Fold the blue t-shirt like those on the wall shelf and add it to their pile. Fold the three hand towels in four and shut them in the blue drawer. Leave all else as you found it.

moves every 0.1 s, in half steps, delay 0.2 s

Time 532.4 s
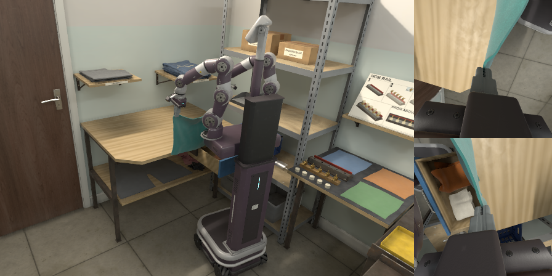C525 R533666733487598516439479577002e597578700 L465667678488598516561520423002e530579649

hold
hold
R500500503 L500500500
hold
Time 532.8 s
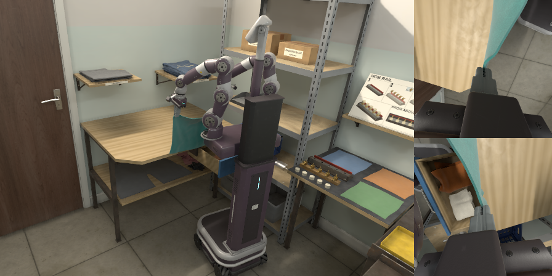C525 R533666733487598516439479577002e597578700 L465667679487598516561521424002e530579649

hold
hold
hold
hold
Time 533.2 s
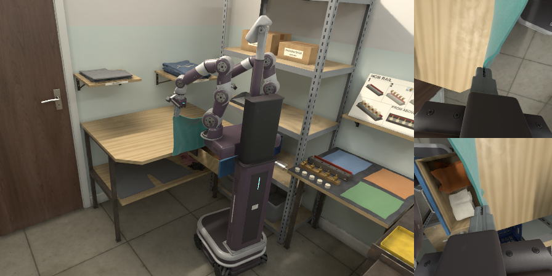C525 R533666733487598516439479577002e597578700 L464668678487598516561521424002e530579649

hold
hold
hold
hold
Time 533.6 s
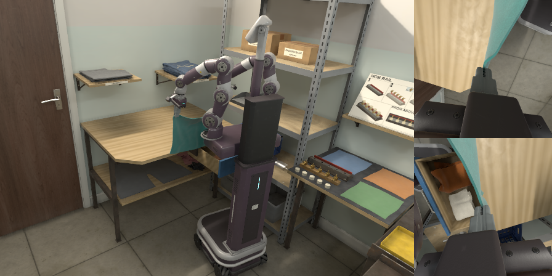C525 R533666733487598516439479577002e597578700 L464667678487598516561521424002e530579649

hold
hold
hold
hold
